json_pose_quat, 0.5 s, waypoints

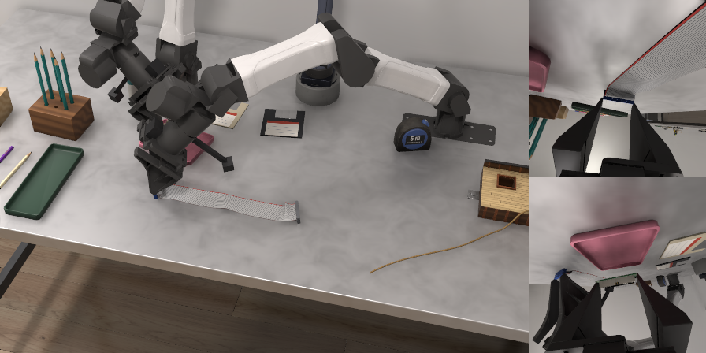R 257 -264 857, 16 72 -67, -98 21 -1, 59. L 401 -239 825, 22 -66 -72, 95 30 1, 47. Camera 1401 242 1808, -72 -19 -67, -25 97 0
{"right": {"position": [0.257, -0.264, 0.857], "rotation": [0.317, -0.576, 0.711, 0.251], "gripper": 0.059}, "left": {"position": [0.401, -0.239, 0.825], "rotation": [0.304, 0.548, 0.748, -0.218], "gripper": 0.047}}

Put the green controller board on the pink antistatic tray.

{"right": {"position": [0.256, -0.263, 0.856], "rotation": [0.319, -0.575, 0.711, 0.249], "gripper": 0.054}, "left": {"position": [0.402, -0.239, 0.822], "rotation": [0.303, 0.546, 0.750, -0.216], "gripper": 0.062}}
